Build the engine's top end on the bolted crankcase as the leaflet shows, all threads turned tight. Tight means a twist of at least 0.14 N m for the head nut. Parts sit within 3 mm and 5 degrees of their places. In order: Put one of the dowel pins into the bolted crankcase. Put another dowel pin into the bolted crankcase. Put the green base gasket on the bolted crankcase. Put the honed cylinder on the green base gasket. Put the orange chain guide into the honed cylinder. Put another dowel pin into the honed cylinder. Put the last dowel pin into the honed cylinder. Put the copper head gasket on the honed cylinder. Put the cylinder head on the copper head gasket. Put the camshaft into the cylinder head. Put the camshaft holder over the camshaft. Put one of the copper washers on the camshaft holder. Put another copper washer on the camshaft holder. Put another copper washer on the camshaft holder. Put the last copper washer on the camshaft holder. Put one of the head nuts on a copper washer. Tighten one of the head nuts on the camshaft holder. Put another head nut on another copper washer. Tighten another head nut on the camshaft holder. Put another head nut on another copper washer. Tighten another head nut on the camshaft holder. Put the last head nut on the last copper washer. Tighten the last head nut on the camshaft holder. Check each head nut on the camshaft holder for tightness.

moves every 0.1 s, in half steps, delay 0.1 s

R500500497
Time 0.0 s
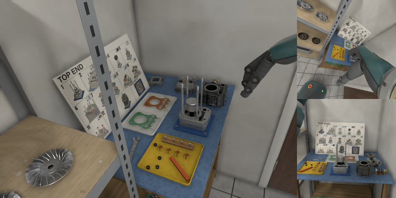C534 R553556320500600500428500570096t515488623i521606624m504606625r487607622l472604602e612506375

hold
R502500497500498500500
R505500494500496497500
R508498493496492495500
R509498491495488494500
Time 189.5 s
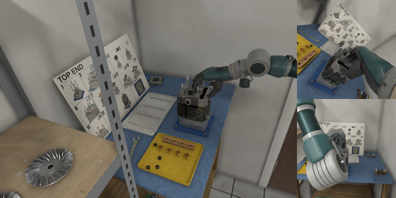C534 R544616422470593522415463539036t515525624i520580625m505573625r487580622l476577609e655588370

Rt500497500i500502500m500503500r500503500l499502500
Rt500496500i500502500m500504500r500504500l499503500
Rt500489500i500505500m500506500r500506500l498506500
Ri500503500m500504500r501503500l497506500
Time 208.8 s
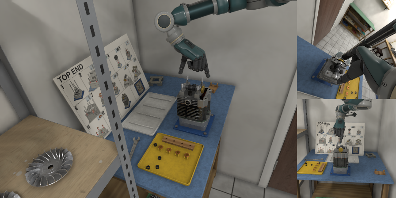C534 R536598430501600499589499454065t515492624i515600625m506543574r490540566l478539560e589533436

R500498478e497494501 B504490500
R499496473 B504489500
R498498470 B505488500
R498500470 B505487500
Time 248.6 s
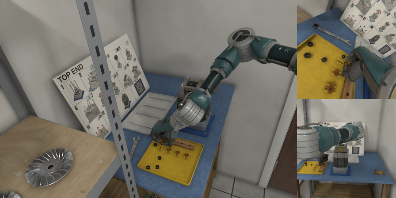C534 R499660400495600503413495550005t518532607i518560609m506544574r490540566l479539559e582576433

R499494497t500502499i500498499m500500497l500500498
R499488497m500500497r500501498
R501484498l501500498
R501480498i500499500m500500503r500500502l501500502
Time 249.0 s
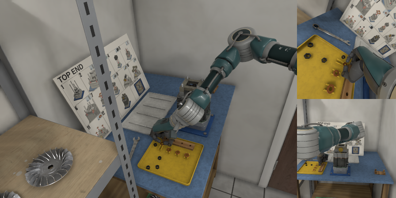C534 R499659400495600503413495549004t518533606i519558607m507544572r490540564l478539558e582576433

R501482498t500504500i500496500
R501488498t500504500l500500502
Rt500504500i501495500
Rt500503500i501496500
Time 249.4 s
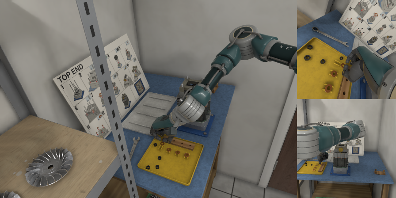C534 R499655400495600503413495549000t518536606i519555608m507544574r490540566l479539559e583574434

Rt500498500i500504500
R501502496500498500500t500492502i498512500
R502504494t500489502i498514500
R501506496500498500500
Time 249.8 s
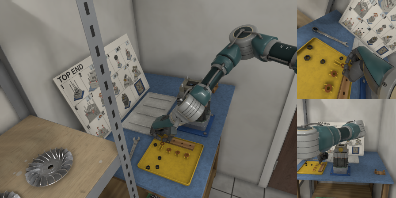C534 R499655400495600502413495549001t518535607i519557608m507544574r490540566l479539559e583574434

R502506497
R501504498t500499498
R501504498
R499504497
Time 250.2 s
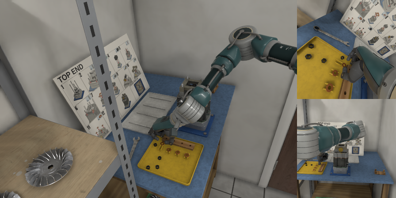C534 R499657400495600502413495548013t518527608i517567608m507544574r490540566l479539559e583575434

R501504496
R501504498
R501504498
R501506498
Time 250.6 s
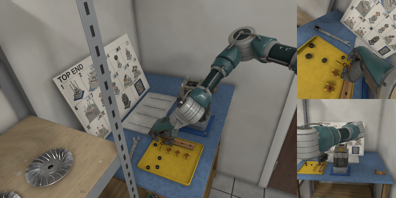C534 R499658400495600502413495548013t518527606i517567608m507544574r490540566l479539559e583575434

R501506498
R501504498
hold
hold
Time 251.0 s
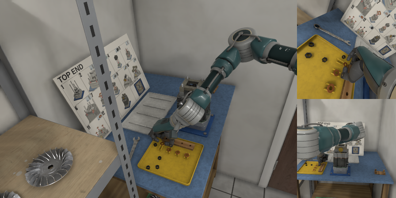C534 R499659400495600502413495548013t518527606i517567608m507544574r490540566l479539559e582576433

R502498494
R503498492
hold
R502500497
R501502498
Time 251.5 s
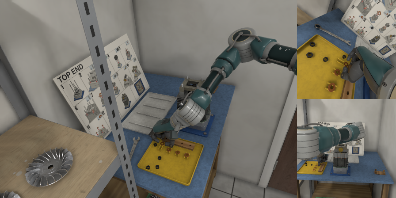C534 R499659399495600502413495548013t518527606i517567608m507544574r490540566l479539559e582576433

R501502498
hold
hold
Rt500502500i500497500
Rt500505500i501495500
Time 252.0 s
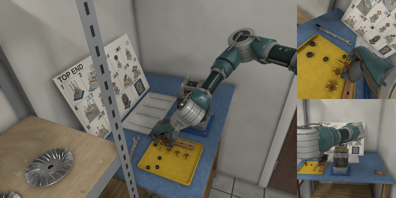C534 R499659399495600502413495548013t518527606i517567608m507544574r490540566l479539559e582577433

hold
Ri501495500
Ri500495500
Rt500501500i500495500
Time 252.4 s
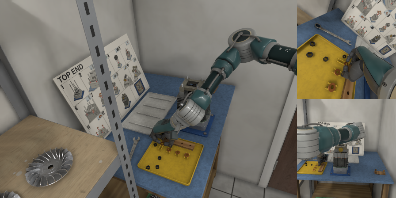C534 R499659399495600502413495548005t518532606i519561608m507544574r490540566l479539559e582577433

Rt500502500i500495500
Rt500503500i501495500
Rt500504500i501495500
Ri501495500
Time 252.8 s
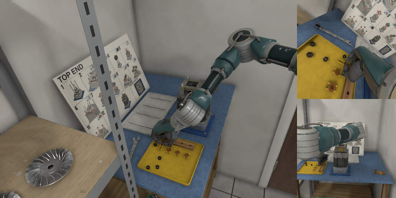C534 R499659399495600502413495548000t518535606i519555608m507544574r490540566l479539559e582577433

Rt500503500i500497500
Rt500503500
Rt500504500
Rt500504500
Rt500505500
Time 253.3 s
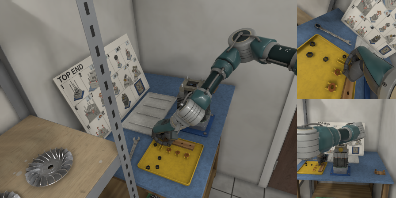C534 R499659399495600502413495548000t518538607i519551608m507544574r490540566l479539559e582577433

Rt500501499i500498499m500500499r500500499l500500499
Rm500500498r500500498l500500498
hold
Rt500498499i500502499
R499498497t500493501i499510500m500500501r500500501l500500501
Rt500490500i498515500r500500502l500500502
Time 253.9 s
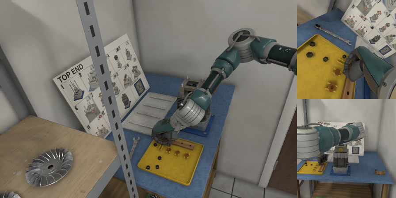C534 R499659399495600502413495548000t517538606i519552608m507544573r490540564l479539558e582577433

Rt500490500
Rt500494500
R502498497
Rt500499500
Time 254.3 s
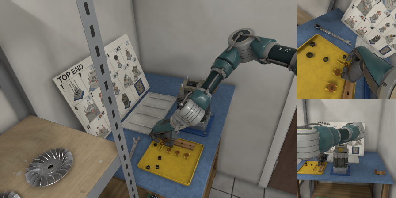C534 R499659399495600502413495548012t517528606i517566608m507544574r490540566l478539560e582577433

hold
R501500498
R501502498
hold
R501502498
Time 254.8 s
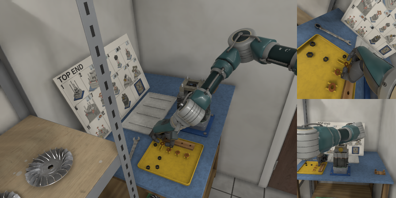C534 R499660399495600502413495548013t518527606i517566608m507544574r490540566l478539560e582577433

R499502497
R499504497
hold
R501502498i500501500
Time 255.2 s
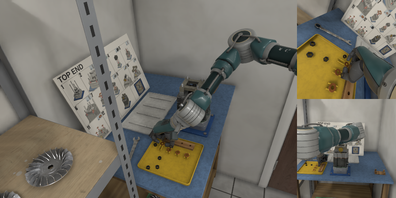C534 R499660399495600502413495548013t517527606i517566608m507544574r490540566l478539560e582577433

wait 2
R501500498499500494500
R502500501497500493500
hold
R500504500499500497500i500502501
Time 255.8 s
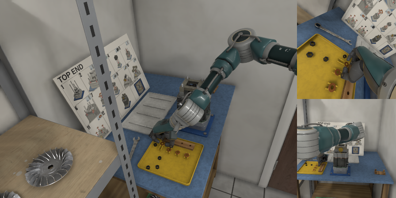C534 R499660399497600501413497548013t517527606i518566607m507544574r490540566l478539560e582577433

R501504498499500497500
R501504498
R501504498i499502501
Ri499503501
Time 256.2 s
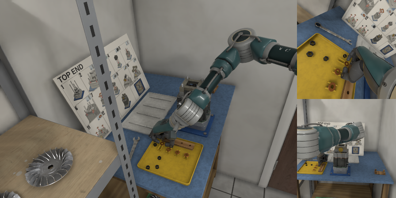C534 R499660399498600501412498548013t517527606i517566607m507544574r490540566l478539560e582577433

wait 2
Rt500505500i500496501
hold
Ri500496500
Rt500502500i500495500
hold
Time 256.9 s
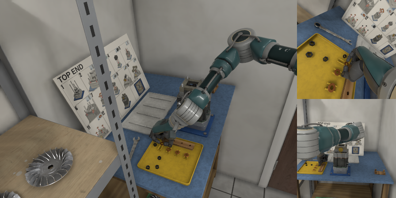C534 R499660400498600501412498548006t517532606i518562607m507544574r490540566l478539560e582577433

Ri500498501
Rt500499499i500500499m500500499r500500499l501500499
Rm500500498r500500498l501500498
Rt500501500i500498500
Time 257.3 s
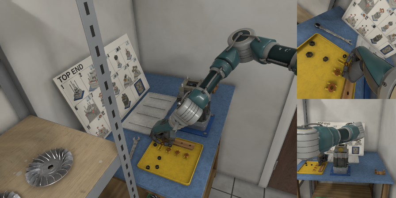C534 R499660400499600501412498548006t517532606i518560608m507544574r490540566l479539559e582577433

Rm500500498r500500498l500501498
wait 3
R502502497i500498499m500500499
R502500497
hold
R501496498
